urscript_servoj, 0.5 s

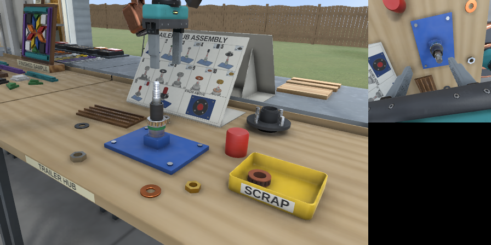R joints 28 -2 96 0 86 -124, 568 -267 224, 0 0 -100, -99 -10 0, 74. Base. Camera 77 -719 325, 73 58 -36, 63 -77 3
servoj([0.4864, -0.0408, 1.6701, 0.0037, 1.5080, -2.1585])
rq_move(84)
set_base([0.000, 0.000, 0.0000])

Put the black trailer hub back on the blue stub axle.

servoj([0.4758, 0.1832, 1.4394, -0.0028, 1.5144, -2.2555])
set_base([0.000, 0.000, 0.0001])
